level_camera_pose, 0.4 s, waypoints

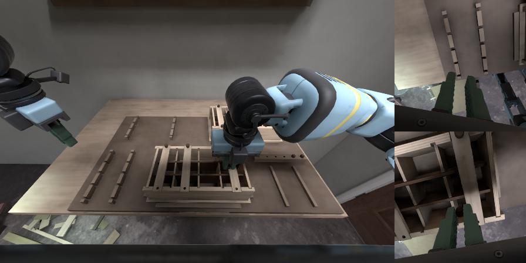R 92 337 202, 1 100 0, 100 -1 -1, 11. L -343 261 231, -1 100 0, 91 0 -42, 16. Base. Head 0 45. Camera 1369, 0 71 71, 100 0 0
R523584301501600500600499499011 L414565308499600500591500458016 B500500500 E500500

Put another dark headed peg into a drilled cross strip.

R501584292501600500600499499000 E501500
